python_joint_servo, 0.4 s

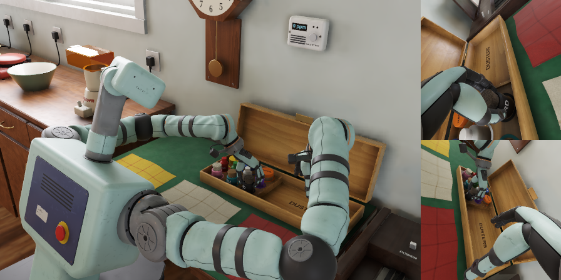R joints 5 102 43 108 146 -88 9, 480 -350 202, 0 0 -100, 70 72 0, 81, tips 13 -10 103, 18 89 104, 3 90 105. L joints 100 29 -59 86 93 -77 36, 578 -110 53, 0 0 -100, -45 89 0, 29, tips 12 -18 104, 18 -60 105, 4 -61 105. Torso joints 80. Base. Camera -282 -744 733, 66 61 -45, 68 -73 0
right.servo_j([0.080, 1.780, 0.752, 1.885, 2.543, -1.541, 0.159])
right.gripper.move(0.081)
right.move_thumb(0.013, -0.010, 0.103)
right.move_index(0.018, 0.089, 0.104)
right.move_middle(0.003, 0.090, 0.105)
left.servo_j([1.742, 0.503, -1.034, 1.505, 1.628, -1.347, 0.622])
left.gripper.move(0.029)
left.move_thumb(0.012, -0.018, 0.104)
left.move_index(0.018, -0.060, 0.105)
left.move_middle(0.004, -0.061, 0.105)
torso.move(0.080)
base.move(0.000, 0.000, 0.000)

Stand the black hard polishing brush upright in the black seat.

right.servo_j([0.079, 1.782, 0.750, 1.884, 2.543, -1.539, 0.157])
left.servo_j([1.729, 0.500, -1.038, 1.502, 1.614, -1.336, 0.616])
left.gripper.move(0.014)
left.move_thumb(0.013, -0.031, 0.101)
left.move_index(0.018, -0.052, 0.103)
left.move_middle(0.003, -0.056, 0.104)
